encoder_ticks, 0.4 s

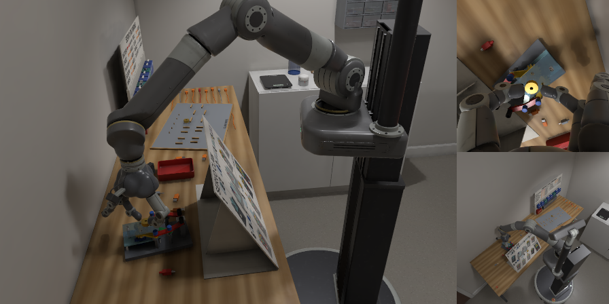R joints -38 52 -4 80 -10 58 38, 585 377 940, -2 1 -100, 93 -38 -3, 28, tips 0 -27 158, 30 119 162, 0 24 160, -30 120 161. Torso joints 850. Base. Camera 222 1142 1611, 14 -86 -50, -99 -14 -4
1616,2635,1999,2954,1939,2710,2479,28,0,-27,158,30,119,162,0,24,160,-30,120,161,850,0,0,2048

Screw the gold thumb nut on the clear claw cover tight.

1686,2643,2116,2939,1800,2731,2016,27,0,-27,158,30,124,156,0,24,160,-30,123,158,850,0,0,2048
